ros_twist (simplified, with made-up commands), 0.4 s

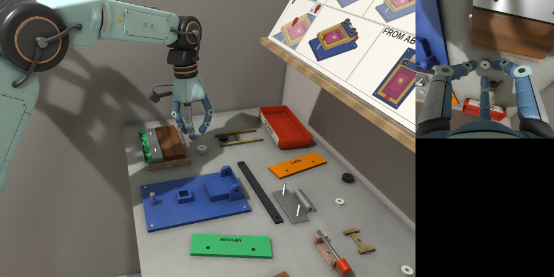R 517 106 71, 3 -13 -99, 59 80 -9, 31, tips 0 -24 146, 20 12 146, -20 12 146. Base. Camera 145 -558 523, 45 72 -53, 85 -53 0

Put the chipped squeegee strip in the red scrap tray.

twist: {linear: {x: -0.128, y: 0.062, z: 0.001}, angular: {x: -0.82, y: -0.12, z: 1.07}}
gripper: {position: 0.016}
thumb: {thumb_x: 0.000, thumb_y: 0.015, thumb_z: -0.007}
index: {index_x: -0.018, index_y: -0.011, index_z: -0.010}
middle: {middle_x: 0.018, middle_y: -0.011, middle_z: -0.010}
cmd_vel: {linear: {x: 0.000, y: 0.000}, angular: {z: 0.000}}
